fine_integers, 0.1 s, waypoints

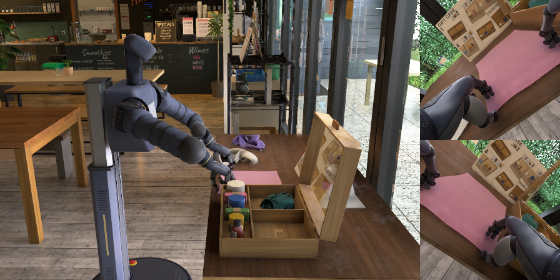R 422 -104 21, 8 1 -100, 99 7 8, 34, tips 15 23 124, 23 71 125, 6 72 125, -10 40 66, -21 39 60. L 420 109 20, 8 0 -100, -99 7 -8, 34, tips 15 -22 124, 24 -71 125, 6 -71 125, -10 -40 66, -21 -39 59. Base. Camera 470 -1740 743, -6 95 -30, 100 6 -2
42218,-10407,2079,21016,22553,951,3371,1512,2256,12447,2341,7093,12545,605,7161,12507,-981,4007,6616,-2149,3865,5962,42005,10888,1999,-21063,22516,-874,3390,1503,-2224,12414,2369,-7123,12518,627,-7106,12542,-980,-4019,6581,-2146,-3859,5921,0,0,0

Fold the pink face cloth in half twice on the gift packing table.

42112,-10335,1418,21020,22556,960,3407,1527,2240,12449,2390,7128,12547,600,7196,12524,-986,4021,6673,-2078,3862,5979,42012,10897,1301,-20989,22572,-890,3396,1512,-2315,12430,2365,-7108,12534,629,-7115,12528,-989,-4006,6636,-2069,-3878,6015,0,0,5
